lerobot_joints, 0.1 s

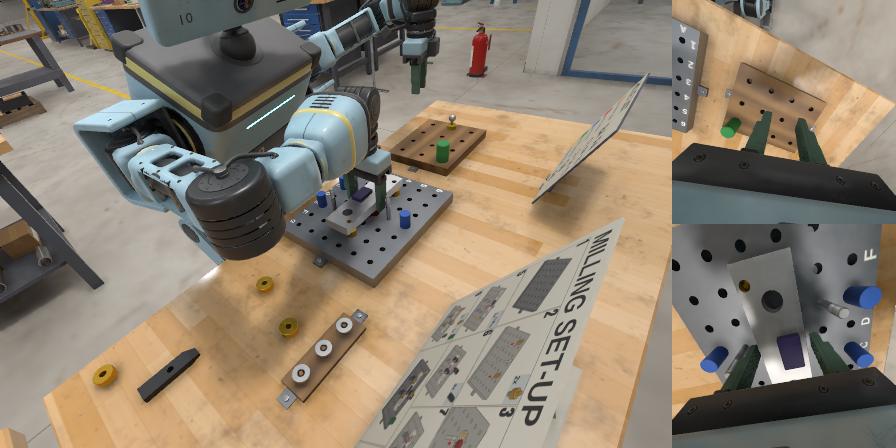R joints 125 18 -91 114 -85 88 -163, 392 -17 59, -1 1 -100, -98 19 1, 70. L joints 143 74 -90 125 -71 105 -125, 379 343 168, -1 0 -100, -2 100 0, 34. Torso joints 363. Base. Camera 691 -524 508, -46 60 -65, 85 50 -15
{"right_j1.pos": 125.2, "right_j2.pos": 18.1, "right_j3.pos": -90.9, "right_j4.pos": 114.0, "right_j5.pos": -84.7, "right_j6.pos": 88.2, "right_j7.pos": -163.1, "right_grip.pos": 63, "left_j1.pos": 143.1, "left_j2.pos": 74.0, "left_j3.pos": -89.9, "left_j4.pos": 125.2, "left_j5.pos": -71.1, "left_j6.pos": 104.7, "left_j7.pos": -125.4, "left_grip.pos": 31, "t1.pos": 363.4, "forward.pos": 0.0, "left.pos": 0.0, "turn_left.pos": 0.0}

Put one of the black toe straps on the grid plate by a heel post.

{"right_j1.pos": 126.9, "right_j2.pos": 18.5, "right_j3.pos": -88.9, "right_j4.pos": 113.8, "right_j5.pos": -82.1, "right_j6.pos": 89.9, "right_j7.pos": -163.4, "right_grip.pos": 63, "left_j1.pos": 143.1, "left_j2.pos": 74.0, "left_j3.pos": -89.9, "left_j4.pos": 125.2, "left_j5.pos": -71.0, "left_j6.pos": 104.7, "left_j7.pos": -125.4, "left_grip.pos": 31, "t1.pos": 363.4, "forward.pos": -0.1, "left.pos": 0.1, "turn_left.pos": 0.0}
